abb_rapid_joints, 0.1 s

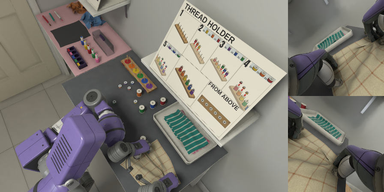R joints 141 79 -80 138 -111 82 -117, 499 -252 14, 5 -1 -100, 100 -5 5, 11, tips 16 37 123, 21 62 125, 4 63 125, -12 58 122. L joints 146 12 -85 118 64 -99 100, 494 -74 16, 6 0 -100, -100 5 -6, 44, tips 15 -17 124, 21 -76 126, 4 -76 126, -12 -77 122. Torso joints 128. Base. Camera 274 -368 1081, 34 45 -83, 79 -61 0
T_ROB_R: MoveAbsJ [141.4,78.5,-79.7,137.8,-111.5,82.2,-117.2], vmax, fine, tool0;
T_ROB_R: g_MoveTo 10.7;
T_ROB_R: Set_thumb [15.8,36.9,122.7];
T_ROB_R: Set_index [20.9,61.7,125.0];
T_ROB_R: Set_middle [4.3,63.4,124.7];
T_ROB_R: Set_ring [-12.5,58.1,121.9];
T_ROB_L: MoveAbsJ [146.1,12.3,-85.2,118.4,64.5,-99.3,100.2], vmax, fine, tool0;
T_ROB_L: g_MoveTo 43.5;
T_ROB_L: Set_thumb [14.7,-17.4,124.1];
T_ROB_L: Set_index [20.6,-75.9,125.5];
T_ROB_L: Set_middle [3.9,-76.0,125.7];
T_ROB_L: Set_ring [-12.4,-76.9,121.5];
Set_torso [128.0];
Set_base [0.0,0.0,0.0];

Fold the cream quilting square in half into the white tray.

T_ROB_R: MoveAbsJ [141.3,78.6,-79.9,137.8,-111.6,82.1,-117.3], vmax, fine, tool0;
T_ROB_R: g_MoveTo 15.4;
T_ROB_R: Set_thumb [14.9,32.3,123.9];
T_ROB_R: Set_index [20.9,61.5,124.7];
T_ROB_R: Set_middle [4.3,63.1,124.8];
T_ROB_L: MoveAbsJ [145.9,12.2,-85.9,118.6,63.4,-99.2,100.4], vmax, fine, tool0;
T_ROB_L: g_MoveTo 40.5;
T_ROB_L: Set_thumb [14.7,-19.5,124.7];
T_ROB_L: Set_index [20.6,-73.9,125.5];
T_ROB_L: Set_middle [3.9,-74.0,125.7];
T_ROB_L: Set_ring [-12.4,-75.0,121.5];
